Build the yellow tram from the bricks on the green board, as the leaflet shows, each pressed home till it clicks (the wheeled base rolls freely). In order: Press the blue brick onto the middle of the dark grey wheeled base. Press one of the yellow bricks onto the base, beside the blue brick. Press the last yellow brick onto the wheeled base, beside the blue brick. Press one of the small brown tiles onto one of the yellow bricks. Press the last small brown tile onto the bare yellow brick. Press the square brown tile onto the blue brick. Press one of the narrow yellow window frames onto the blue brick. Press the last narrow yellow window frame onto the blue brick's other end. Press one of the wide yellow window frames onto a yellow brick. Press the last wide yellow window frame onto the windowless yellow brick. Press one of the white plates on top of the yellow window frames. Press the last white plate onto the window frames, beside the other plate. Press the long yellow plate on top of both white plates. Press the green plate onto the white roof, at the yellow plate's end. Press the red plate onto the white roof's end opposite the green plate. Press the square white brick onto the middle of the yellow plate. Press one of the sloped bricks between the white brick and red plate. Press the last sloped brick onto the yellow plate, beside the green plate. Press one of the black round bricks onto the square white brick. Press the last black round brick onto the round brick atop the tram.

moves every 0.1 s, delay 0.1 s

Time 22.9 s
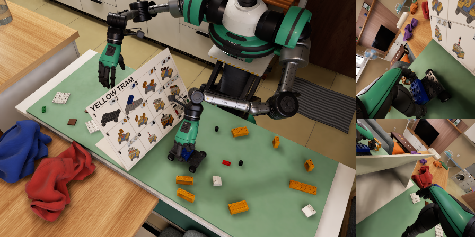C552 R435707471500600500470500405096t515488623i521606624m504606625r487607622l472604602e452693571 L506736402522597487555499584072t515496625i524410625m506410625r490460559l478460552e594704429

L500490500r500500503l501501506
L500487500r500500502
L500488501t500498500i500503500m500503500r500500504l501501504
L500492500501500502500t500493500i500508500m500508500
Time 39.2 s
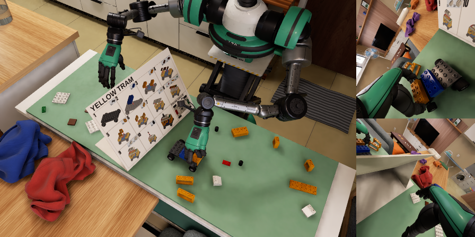C552 R435707471500600500470500405096t515488623i521606624m504606625r487607622l472604602e452693571 L516736396525596487555497584058t515491624i524418626m506419625r490457556l478458551e601705428

L501503500
L500503499
hold
L499501498
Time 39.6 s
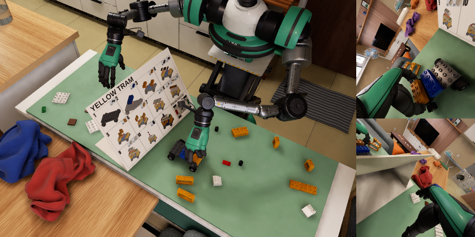C552 R435706471500600500470500405096t515488623i521606624m504606625r487607622l472604602e452693571 L516737396525596487555497584058t515491624i524419626m506419625r490457556l478458551e602705428

hold
hold
L500501500
hold
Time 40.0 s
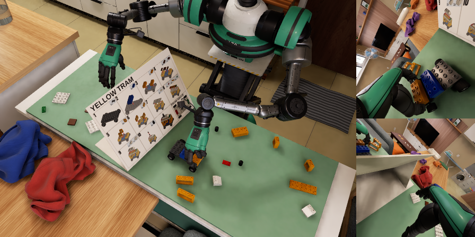C552 R435707471500600500470500405096t515488623i521606624m504606625r487607622l472604602e452693571 L516737395525596487555497584057t515492624i524419626m506419625r490457556l478458551e601705428

hold
hold
L501500500
L501499500t502471496i499513499m499514497
Lt501490500i500504500m500505499
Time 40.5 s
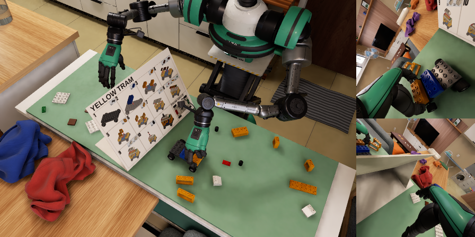C552 R435707471500600500470500405096t515488623i521606624m504606625r487607622l472604602e452693571 L516737395525596487555497584058t515492624i524419626m506419625r490457556l478458551e602705428

Lt500501500i500499500m500499500
L500499501t500501500i500499500
Lt500501500i500498500m500498500
Lt500502500i500498500m500498500
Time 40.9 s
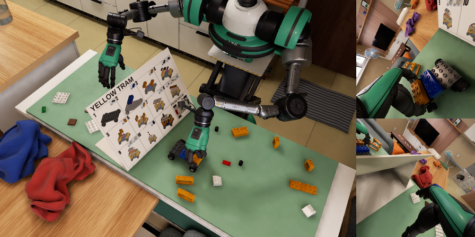C552 R435707471500600500470500405096t515488623i521606624m504606625r487607622l472604602e452693571 L516737396525596487555497584062t515494625i524417626m506417625r490457556l478458551e602705428

Lt500504500i500495500m500495500r500501501l500501501
Lt500502500r500501502l501502503
L500498500t500500499r500502506l500502505
L500494500t500498500r500501504l500501503
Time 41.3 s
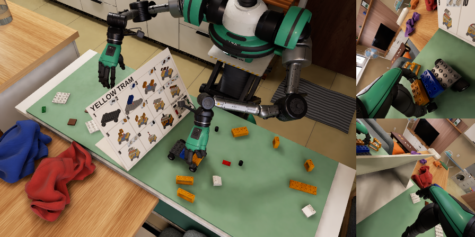C552 R435707471500600500470500405096t515488623i521606624m504606625r487607622l472604602e452693571 L516737396525596487555497584069t515497624i524412626m506413625r490458558l479460554e601705428

L500488500t500498500l500500502
L500486500r500502503l501500502
L501487500t500497500i500501499m500503500r500501505l501500504
L501491500501499503500t500491500i500507499m500508500
